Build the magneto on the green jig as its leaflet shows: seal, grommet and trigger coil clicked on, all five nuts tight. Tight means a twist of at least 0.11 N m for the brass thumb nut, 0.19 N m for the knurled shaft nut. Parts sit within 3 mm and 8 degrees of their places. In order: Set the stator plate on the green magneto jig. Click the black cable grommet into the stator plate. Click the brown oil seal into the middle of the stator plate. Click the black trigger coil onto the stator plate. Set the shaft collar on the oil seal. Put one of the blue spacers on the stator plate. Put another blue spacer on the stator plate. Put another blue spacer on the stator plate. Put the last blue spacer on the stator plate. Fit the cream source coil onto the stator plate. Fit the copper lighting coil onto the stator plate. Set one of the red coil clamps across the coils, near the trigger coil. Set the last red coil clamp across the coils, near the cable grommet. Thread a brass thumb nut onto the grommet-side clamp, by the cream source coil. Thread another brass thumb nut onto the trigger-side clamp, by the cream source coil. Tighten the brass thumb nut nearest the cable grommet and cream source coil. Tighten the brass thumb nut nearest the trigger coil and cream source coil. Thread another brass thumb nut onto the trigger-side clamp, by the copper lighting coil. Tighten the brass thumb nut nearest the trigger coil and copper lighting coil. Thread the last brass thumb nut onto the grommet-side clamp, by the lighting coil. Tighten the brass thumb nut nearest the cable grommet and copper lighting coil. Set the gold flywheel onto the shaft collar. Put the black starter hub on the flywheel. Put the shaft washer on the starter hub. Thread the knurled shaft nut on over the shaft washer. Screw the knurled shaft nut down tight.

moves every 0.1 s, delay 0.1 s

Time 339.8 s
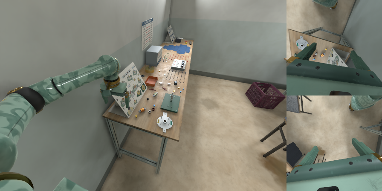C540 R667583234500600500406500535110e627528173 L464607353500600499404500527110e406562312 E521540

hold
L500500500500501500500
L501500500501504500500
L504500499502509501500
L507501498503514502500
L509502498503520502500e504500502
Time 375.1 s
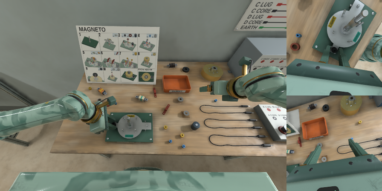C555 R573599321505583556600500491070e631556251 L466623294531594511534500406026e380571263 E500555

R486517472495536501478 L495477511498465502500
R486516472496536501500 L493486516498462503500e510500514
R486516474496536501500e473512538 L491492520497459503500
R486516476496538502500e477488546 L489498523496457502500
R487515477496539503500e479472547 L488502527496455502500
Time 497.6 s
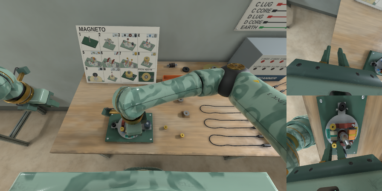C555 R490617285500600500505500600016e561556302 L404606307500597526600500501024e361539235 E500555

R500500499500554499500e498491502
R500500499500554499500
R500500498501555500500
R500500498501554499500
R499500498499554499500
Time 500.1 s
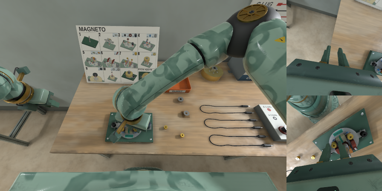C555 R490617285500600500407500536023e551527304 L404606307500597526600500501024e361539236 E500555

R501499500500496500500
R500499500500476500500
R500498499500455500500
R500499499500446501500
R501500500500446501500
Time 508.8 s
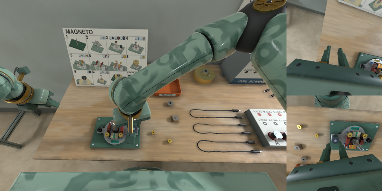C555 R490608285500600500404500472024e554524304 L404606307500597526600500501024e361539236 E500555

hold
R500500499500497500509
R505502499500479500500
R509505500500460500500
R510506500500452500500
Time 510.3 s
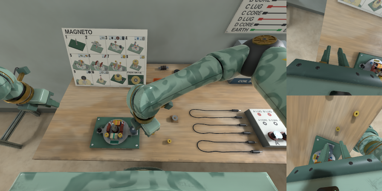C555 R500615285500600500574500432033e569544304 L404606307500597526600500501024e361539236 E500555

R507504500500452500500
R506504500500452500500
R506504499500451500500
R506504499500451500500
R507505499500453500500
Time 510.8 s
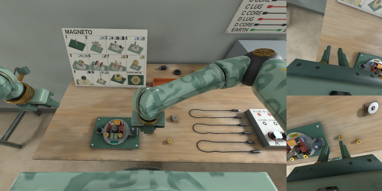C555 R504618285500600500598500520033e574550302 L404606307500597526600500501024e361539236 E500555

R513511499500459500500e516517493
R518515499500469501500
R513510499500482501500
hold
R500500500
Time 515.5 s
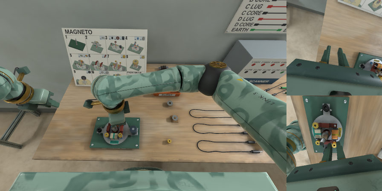C555 R475615293500600500475500597015e548557301 L404606307500597526600500501024e361539236 E500555

R501507500
hold
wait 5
R501500499
hold
hold
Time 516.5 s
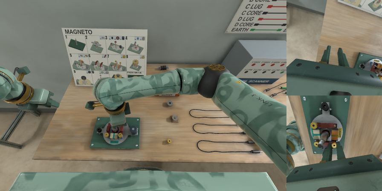C555 R476617293500600500475500597015e548559300 L404606307500597526600500501024e361539235 E500555

R501501500
R501503500500504500500
R501502499500523500500
R501502500500544500500
R501502500500553500500
R500502500500555500500
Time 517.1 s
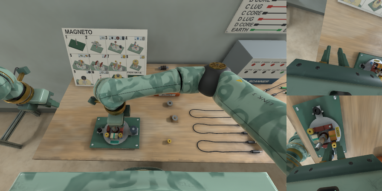C555 R476617293500600500520500598015e548555301 L404606307500597526600500501024e361539236 E500555

R500502500500555500500
R500502500500555500500
R500502500500554500500
R500502500500555500500
R500502500500555499500e497492501
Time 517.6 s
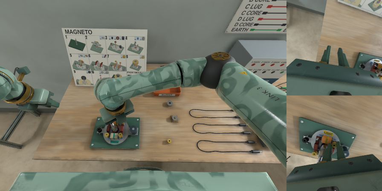C555 R476617293500600500595500532015e547549303 L404606307500597526600500501024e361539236 E500555

R500501500500555499500
R500501500500555500500
R500501500500555500500
R500501500500554500500
R500501500500555500500
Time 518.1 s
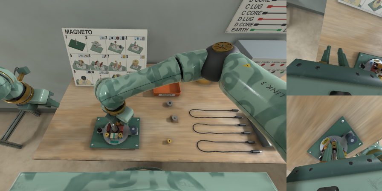C555 R476617293500600500574500433015e545542303 L404606307500597526600500501024e361539236 E500555

R500501500500555500500
R500501500500554500500
R500501500500554500500
R500501500500554500500
R500501500500554500500
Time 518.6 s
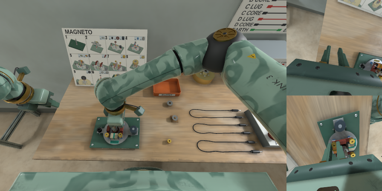C555 R476617293500600500479500402015e542535303 L404606307500597526600500501024e361539236 E500555

R500501500500555500500
R499501500500554500500
R499501500500554500500
R499501500500554500500
R499500500500554500500
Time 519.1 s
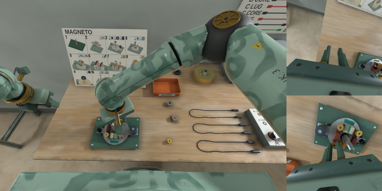C555 R476617293500600500405500469015e538526302 L404606307500597526600500501024e361539236 E500555

R499500500500555500500e498496499
R500500500500551500510
R500500500500531501508
hold
R500500499500501500500
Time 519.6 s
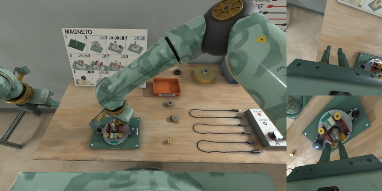C555 R476617293500600500412500547023e537523301 L404605307500597526600500501024e361539235 E500555

R500500500500496500500
R500499500500476500500
R501497499500455500500
R501498499500446500500
R500500500500445500500
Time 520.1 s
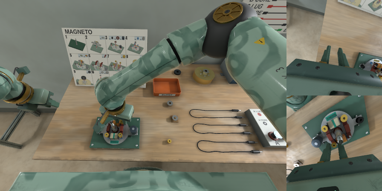C555 R476617293500600500400500503023e540528302 L404605307500597526600500501024e361539235 E500555

R500500500500446500500
R501500500500446500500
R500500499500445500500
R500500500501445500500
R501500500501445500500
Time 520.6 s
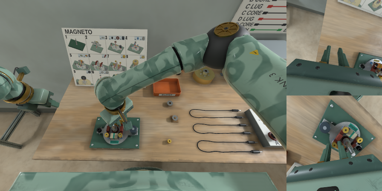C555 R476617293500600500448500414023e543536303 L404605307500597526600500501024e361539235 E500555

R500500499500445500500
R500500499500445500500
R501500500500446500500
R501500499500446500500
R500500499500446500500
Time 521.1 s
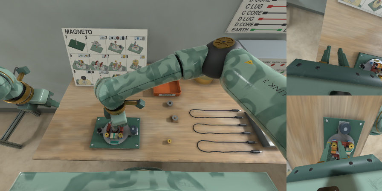C555 R476617293500600500550500413023e546544303 L404606307500597526600500501024e361539235 E500555

R500500500501446500500
R500500500501446500500
R500500500500445500500
R500500500500446500500
R501500499500446500500
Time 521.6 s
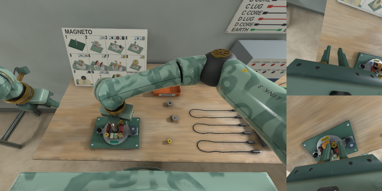C555 R476617293500600500600500500023e547551302 L404606307500597526600500501024e361539235 E500555

R501500499500445500500
R500500499500445500500
R500500500500445501500e502515496
R500500500499445500500
R500500499500445500500
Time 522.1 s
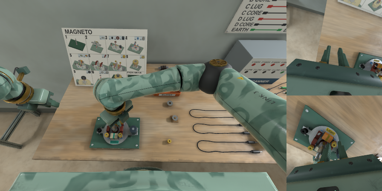C555 R476617293500600500549500587023e548558300 L404606307500597526600500501024e361539235 E500555

R500500499500445501500
R500501499500449500477
R501501500500469500500
R500500499500490500500
hold
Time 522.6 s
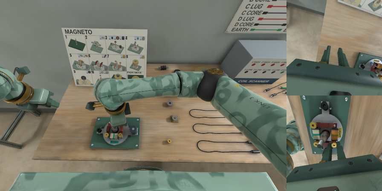C555 R476617293500600500471500596016e548562299 L404606307500597526600500501024e361539235 E500555

hold
hold
R500500499500523500500
R500500499500547500500e500494502
R500500499500554500500
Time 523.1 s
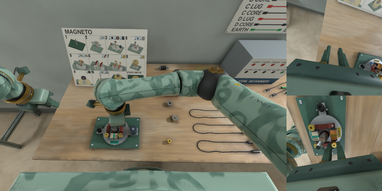C555 R476617293500600500506500600016e548560300 L404606307500597526600500501024e361539236 E500555

R500500500500555500500
R500500500500554500500
R500500500500555500500
R500500500500555500500
R500500501500555500500
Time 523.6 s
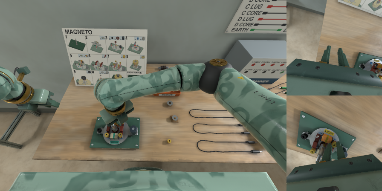C555 R476617293500600500590500544016e547554302 L404606307500597526600500501024e361539236 E500555

R501499501500554500500
R501499501500554499500
R501499501500554499500e497490502
R501499501501555499500
R501499501501555499500
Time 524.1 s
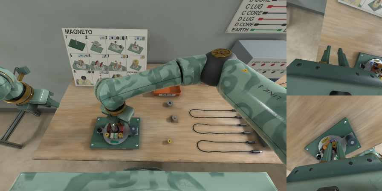C555 R476617293500600500583500444016e546547303 L404605307500597526600500501024e361539235 E500555

R501499501500555500500
R501499500500554500500
R501499500500554499500
R501499500500555499500
R501499500500554500500
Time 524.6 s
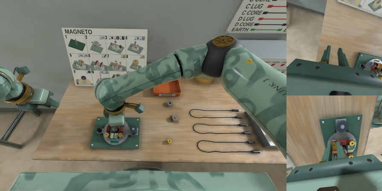C555 R475617293500600500492500400016e544539303 L404605307500597526600500501024e361539235 E500555

R501499500500554500500
R501499499500554500500
R501499499499555500500
R501499499499555500500
R500499499500555500500
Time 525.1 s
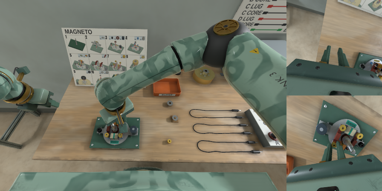C555 R476618293500600500409500458016e541531303 L404605307500597526600500501024e361539235 E500555

R500498499500554500500
R500498499499554500500
R500498499500550500510
R500498499500531500508
R500499500500510500500
